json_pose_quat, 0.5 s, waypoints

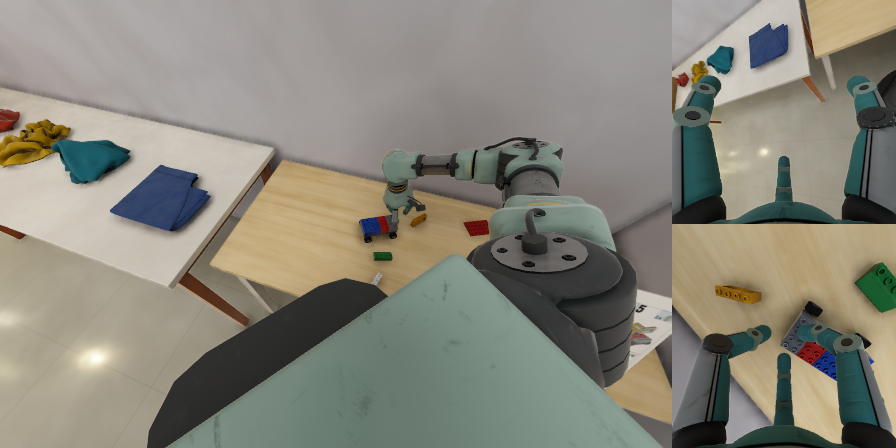R 396 -497 98, -9 -22 -97, 35 90 -24, 36, tips 0 -25 147, 23 13 147, -23 13 147. L 347 464 496, 66 -35 -66, -56 -82 -12, 142, tips 0 82 147, 71 -41 147, -71 -41 147. Base. Head -32 55. Camera 85 -38 757, 49 -30 -82, -53 -85 0
{"right": {"position": [0.396, -0.497, 0.098], "rotation": [0.022, -0.183, -0.976, 0.119], "gripper": 0.036, "thumb": [0.000, -0.025, 0.147], "index": [0.023, 0.013, 0.147], "middle": [-0.023, 0.013, 0.147]}, "left": {"position": [0.347, 0.464, 0.496], "rotation": [0.067, 0.864, -0.291, 0.405], "gripper": 0.142, "thumb": [0.000, 0.082, 0.147], "index": [0.071, -0.041, 0.147], "middle": [-0.071, -0.041, 0.147]}, "base": [0.000, 0.000, 0.000], "head": [-0.558, 0.958]}

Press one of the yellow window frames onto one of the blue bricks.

{"right": {"position": [0.394, -0.497, 0.099], "rotation": [0.021, -0.183, -0.976, 0.119], "thumb": [0.000, -0.026, 0.147], "middle": [-0.022, 0.013, 0.147]}, "left": {"position": [0.343, 0.464, 0.497], "rotation": [0.067, 0.863, -0.291, 0.407]}, "base": [-0.061, -0.054, 0.104]}
